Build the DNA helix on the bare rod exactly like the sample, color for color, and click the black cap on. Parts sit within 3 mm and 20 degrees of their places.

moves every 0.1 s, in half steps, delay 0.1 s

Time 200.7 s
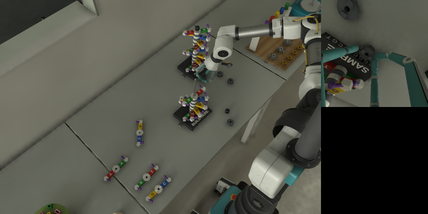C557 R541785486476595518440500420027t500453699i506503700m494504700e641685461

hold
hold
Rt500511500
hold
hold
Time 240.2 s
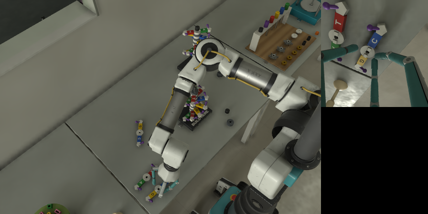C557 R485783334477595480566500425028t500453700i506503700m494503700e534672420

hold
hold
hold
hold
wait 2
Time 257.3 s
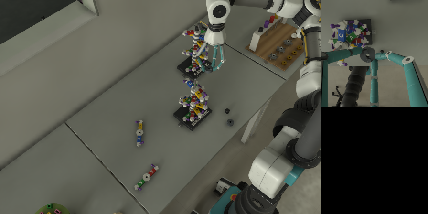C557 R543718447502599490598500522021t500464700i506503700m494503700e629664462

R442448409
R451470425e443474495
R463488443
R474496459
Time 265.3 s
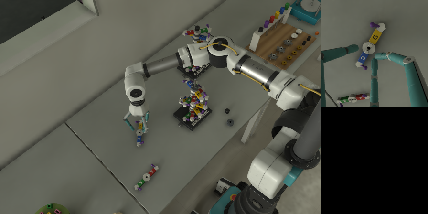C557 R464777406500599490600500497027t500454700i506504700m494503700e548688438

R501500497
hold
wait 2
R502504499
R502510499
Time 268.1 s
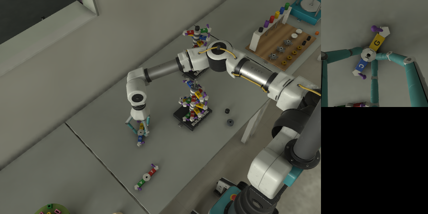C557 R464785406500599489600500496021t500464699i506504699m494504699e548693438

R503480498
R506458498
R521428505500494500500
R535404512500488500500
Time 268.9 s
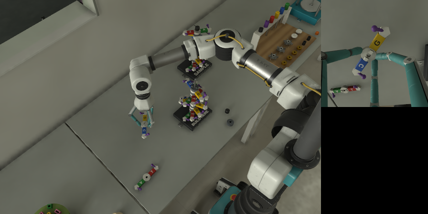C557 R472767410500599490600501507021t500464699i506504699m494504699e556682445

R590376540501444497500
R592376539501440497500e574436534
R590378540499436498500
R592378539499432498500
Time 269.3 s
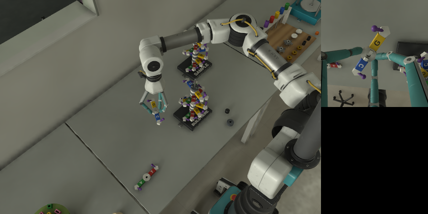C557 R486747417503600491594500535021t500464699i506504699m494504699e568672452

R592380539499432498500
R595382539501432497500
R600386543502434499500
R604394545502438499500
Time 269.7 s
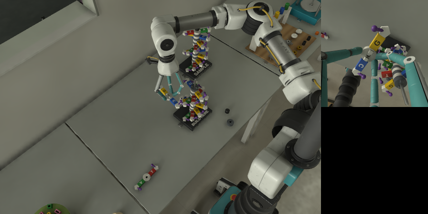C557 R501728423506599492574501567021t500464699i506504699m494504699e581663456

R606410549501446497500e597468518
R605430547501456497500e600462511
R594456542501468497500e593472509
R580478532499480498500e582490509
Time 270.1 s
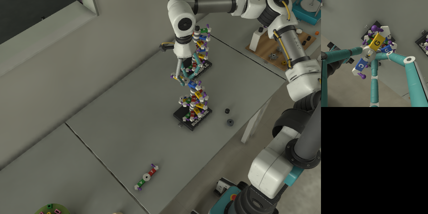C557 R518713432508600495550500587021t500464699i506504699m494504699e596657459

R559492523e562504509
R542500515e543508507
R525504507e529504504
R514504503e519506504
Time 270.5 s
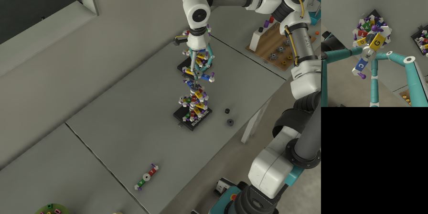C557 R529711437509599495542500591021t500464699i506504699m494504699e607656460

R507500500
hold
hold
R501498497
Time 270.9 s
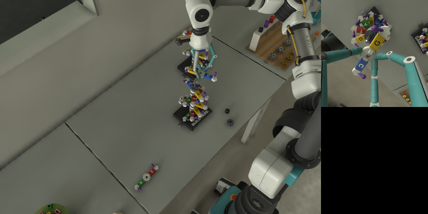C557 R531711438510599495542500591021t500464699i506504699m494504699e609656460

hold
hold
R487500492503498501500
R475500485506496498500
R469502483506494498500
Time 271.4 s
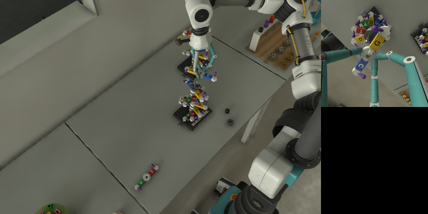C557 R531712437510599496542500591021t500464699i506504699m494504699e609656460

R469504483506494498500
R479506488
R489508491
R495512493
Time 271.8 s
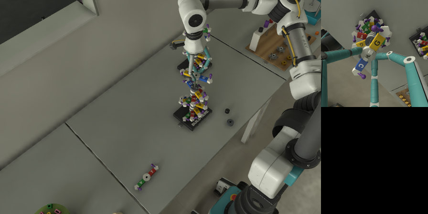C557 R526713436511599499539497592021t500464699i506504699m494504699e603655460

R497514495
R499516496
R501518497
R501524497
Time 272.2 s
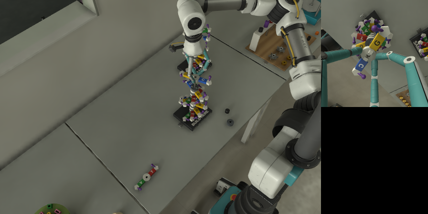C557 R526715435511599499539497592021t500464699i506504699m494504699e602656460

R501530497
R501542497
R501552497
R501550497
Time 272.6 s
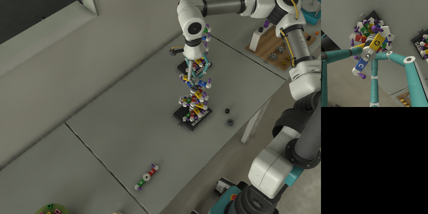C557 R526721435511599499539497592021t500464699i506504699m494504699e603658461

R501542497
R499530496
R499520496
hold
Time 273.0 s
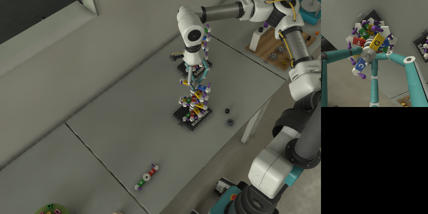C557 R526728435511599499539497592021t500464699i506504699m494504699e603662462

hold
hold
hold
Rt500485500i500498500m502499500
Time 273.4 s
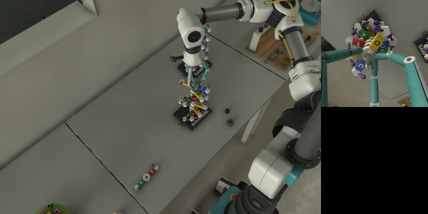C557 R526729435510599499539497592021t500464699i506504699m494504699e603663462

Rt500482500i500497501m502498500
Rt500481500i499496501m503497500
Rt500499500
Rt500507500i497495499m503497499
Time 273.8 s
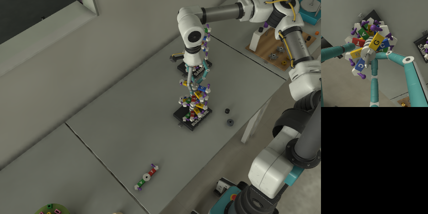C557 R526729436510599499539497592033t500445699i506504701m494504700e603663462

Rt500509500i497495497m503497498
hold
hold
hold
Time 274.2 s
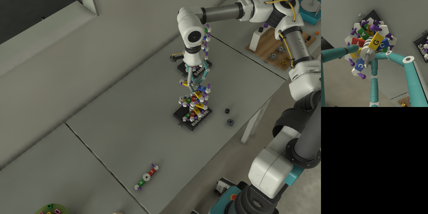C557 R526729436511599499539497592026t500454699i506503700m495503700e603663462

R500496500
R501494504e510496500
R499482506
R493466505t500501500i499502500m500501500
R489440502500494500500t500500501
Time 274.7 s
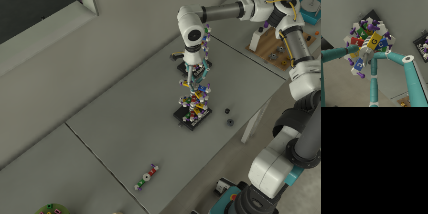C557 R526728437510599499539497592025t500455699i506500699m495501699e603662462

R491422501500488500500
R516416491500482500500t500499500
R549422479500474500500t500499500
R589446463499466498500e572486502
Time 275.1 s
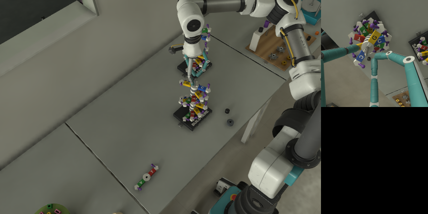C557 R526716437510599500533497594027t500454699i506503699m494503700e602658460

R618476453499458498500e594504506
R627520449499454498500e605522508
R623560450497450499500
R608596455496448498500
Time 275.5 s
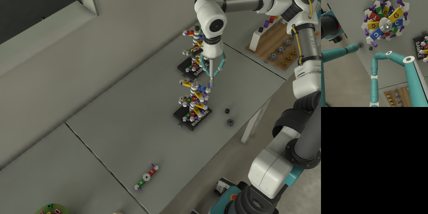C557 R544714430510599502510497599027t500453700i506503699m494503700e615657461

R590620462498448497500
R572638467498450497500
R558646472498454497500e555570506
R546650476497458499500e544564501
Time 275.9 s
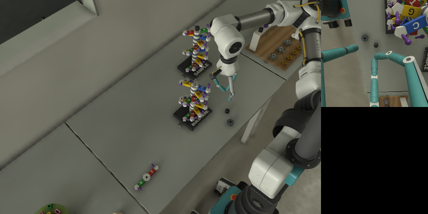C557 R558733425510599504482498598027t500453700i506503699m494503700e628667463

R539652478497460499500
R532648483498464501500
R526642485498468501500
R518622488498476501500
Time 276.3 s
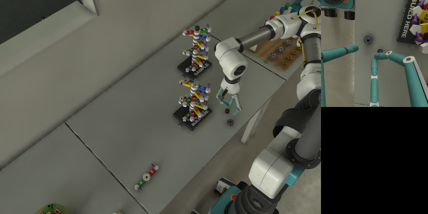C557 R564758422510599505461499592027t500453700i506503699m494503700e632677463

R513600491500482500500
R507572493
R504548495500494500500
R502530496
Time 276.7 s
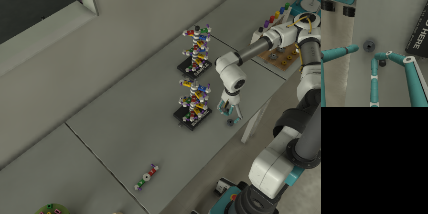C557 R566774421510599505452500588027t500453700i506503699m494503700e633685463

R501518497
hold
hold
hold
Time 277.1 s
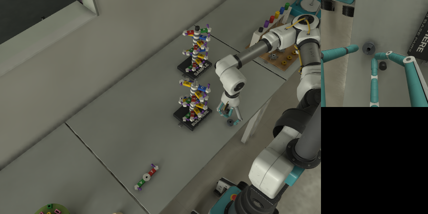C557 R566777421509599505451500587027t500453700i506503699m494503700e633687463

hold
R501504497e510496500
R499510498
R499520498501500502500
R499526498
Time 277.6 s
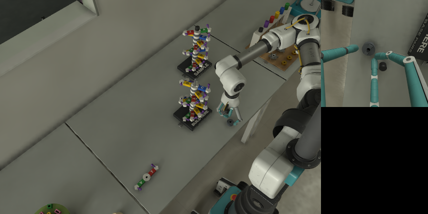C557 R566779421509599505451500587027t500453700i506503699m494503700e633687463

R501530497
R502528499
R501524497
R499516498
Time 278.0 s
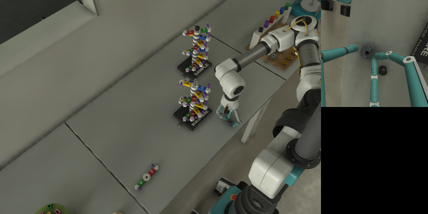C557 R566783422509599505452500587027t500453700i506503699m494503700e632689463

hold
R501504497
hold
hold
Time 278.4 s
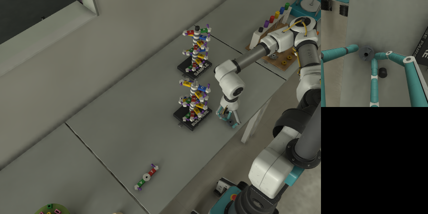C557 R566785422509599506451499587027t500453700i506503699m494503700e632690463

hold
Rt500511500
hold
hold
Rt500505500i500499500
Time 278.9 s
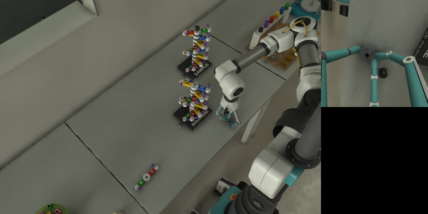C557 R566785422509599505451499587022t500461700i506504700m494504700e632690463

Rt500507500i499498500
Rt500508499i499496499m501498499
Rt500508498i498495499m502496499
Ri498493498m502494498
Rt500507498i497492498m503493498
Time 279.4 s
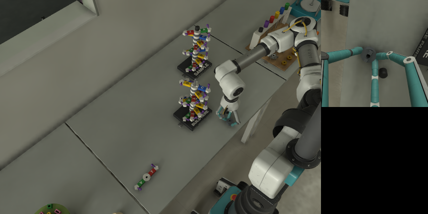C557 R566785422509599505451499587021t500465700i506505700m494505700e632690463

hold
hold
R498476497
R498452497
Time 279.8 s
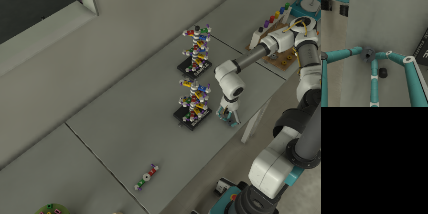C557 R566785422509599505451499587021t500463699i506503700m494503699e632690463

R494414499
R491382501e520450498
R486356507e514438495
R481342511e508434494
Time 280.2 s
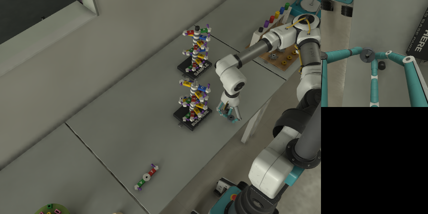C557 R566775422508599505451499587021t500464699i506502700m494503699e633686463

R475336520499504498500e505432494
R470338530499510498500
R461340542499520498500
R450346547500528500500
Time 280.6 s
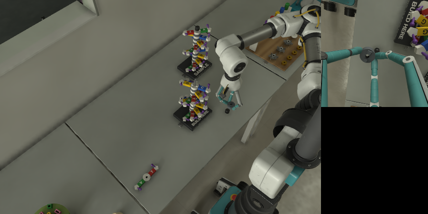C557 R562749425509599505453500588021t500464699i506502700m494503699e634675463

R431352545500534500500
R416360541502536499500e433438498
R401372529502534499500e415436496
R393390520502532499500e407430488
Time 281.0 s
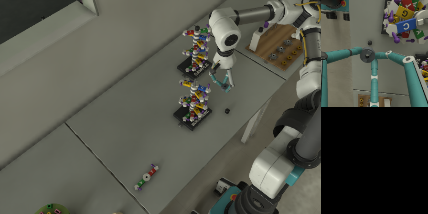C557 R552726433509600503469500595021t500464699i506502700m494503699e627665462

R395420514500524500500e413432482
R404450512500518500500e425448483
R426476509
R447494507
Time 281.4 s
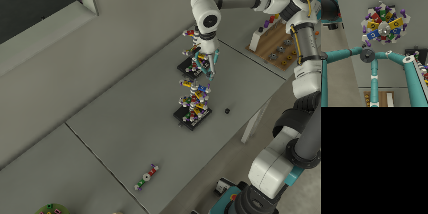C557 R536711436511599501483501599021t500464699i506502700m494503699e612654460

R468502503
R481502501
R490500500
hold
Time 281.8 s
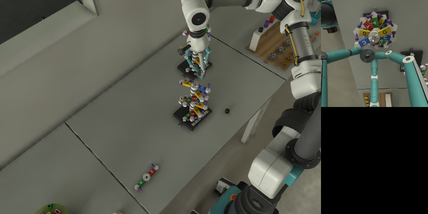C557 R529711437511599501485501599021t500464699i506502700m494503699e606653459

R498498497501500502500
hold
hold
R501498497
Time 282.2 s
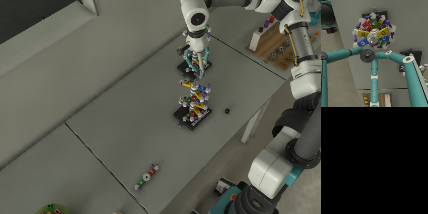C557 R528711438510599501485500599021t500464699i506502700m494503699e605653459

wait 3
R501498497
hold
hold
R490500492
R480502489501500502500
R474504486502500503500
